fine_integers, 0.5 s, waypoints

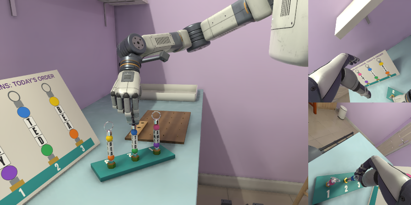R 475 -51 142, -1 0 -100, -13 99 0, 0, tips 15 43 123, 24 49 125, 6 51 124, -10 41 62, -21 39 56. L 624 -19 495, 0 0 -100, -100 0 0, 96, tips 15 12 123, 21 -106 124, 4 -106 125, -13 -107 122, -28 -104 102. Camera 281 565 364, 21 -94 -26, -98 -21 -2
47501,-5077,14234,2013,-31280,62,0,1451,4291,12323,2377,4941,12527,601,5140,12437,-1000,4069,6204,-2068,3932,5644,62445,-1893,49528,22211,-22210,9,9600,1510,1197,12310,2107,-10566,12423,400,-10620,12530,-1251,-10688,12155,-2812,-10439,10221

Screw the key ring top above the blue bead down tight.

47302,-5123,14234,-11879,-29078,23,0,1779,6059,11553,2082,3922,12110,564,4263,12055,-995,4173,5758,-2076,3986,5316,62486,-1866,49465,22212,-22214,-4,9600,1510,1197,12310,2107,-10566,12423,400,-10620,12529,-1251,-10688,12155,-2812,-10440,10221
